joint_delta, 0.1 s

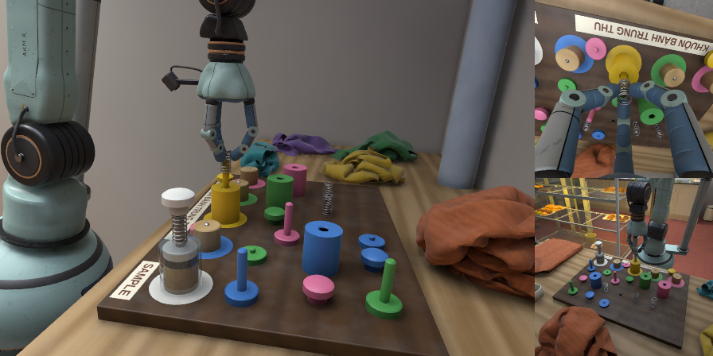R joints 17 -13 113 4 69 -78, 312 -85 146, 0 1 -100, 50 87 0, 14, tips 0 -14 146, 13 7 146, -13 8 146. Torso joints 146. Base. Camera 368 -687 297, 3 95 -31, 100 -2 4

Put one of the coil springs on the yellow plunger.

R498507521500470500486t500508496i490494494m510494494 B500500500
